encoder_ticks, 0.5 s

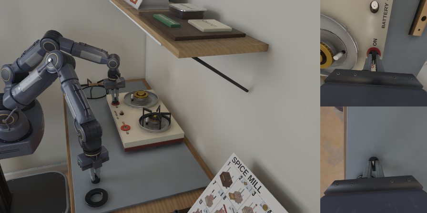R joints -1 48 -71 90 41 56 -1, 387 -522 39, 0 0 -100, 96 29 0, 11. L joints -43 64 -38 58 16 72 105, 573 -20 112, 1 1 -100, -100 0 -1, 11. Torso joints 474. Base. Camera 335 -1343 827, 31 81 -50, 94 -34 4
2036,2598,1246,3076,2514,2685,2042,11,1562,2781,1613,2713,2224,2863,3247,11,474,0,0,2048

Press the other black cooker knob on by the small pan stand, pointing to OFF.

2036,2599,1245,3072,2513,2689,2045,0,1568,2794,1618,2724,2228,2844,3244,0,472,0,0,2048
